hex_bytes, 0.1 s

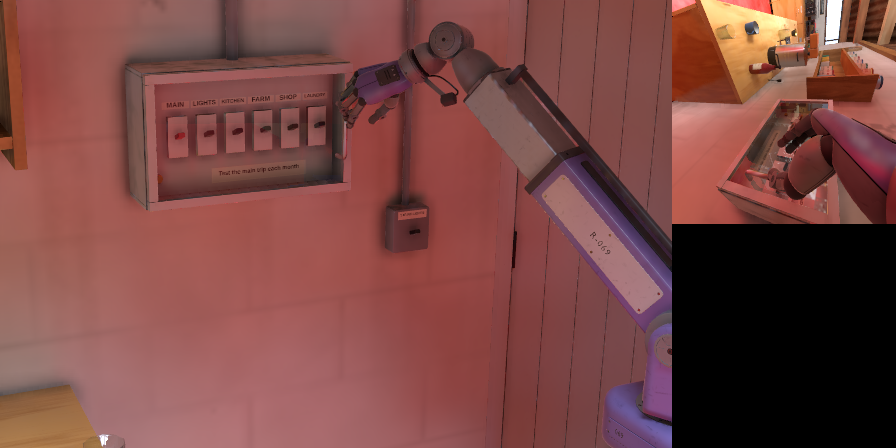R 53 413 2064, -29 72 63, -91 0 -42, 33, tips 15 24 122, 21 72 123, 4 72 123, -12 72 120, -28 74 108. Camera 1864, 0 29 96, 100 -1 0

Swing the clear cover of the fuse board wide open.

7FB7FB85D800800800A52800800800800800800800800800800800800800800800
